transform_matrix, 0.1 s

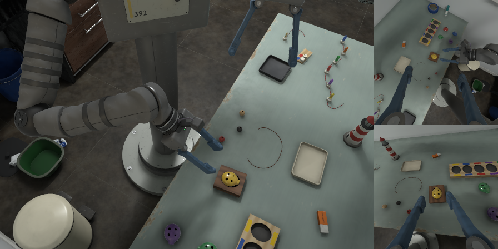R 494 58 127, 39 59 -71, 83 -55 0, 58. L 383 189 376, 43 -25 -87, -44 -90 4, 124. Camera 814 -111 870, -51 15 -85, 25 97 1
right matrix: 0.390 0.833 0.392 0.494 0.588 -0.553 0.590 0.058 0.708 0.001 -0.706 0.127; gripper: 0.058
left matrix: 0.791 -0.438 0.428 0.383 -0.362 -0.898 -0.251 0.189 0.494 0.044 -0.868 0.376; gripper: 0.124

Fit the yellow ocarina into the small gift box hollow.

done
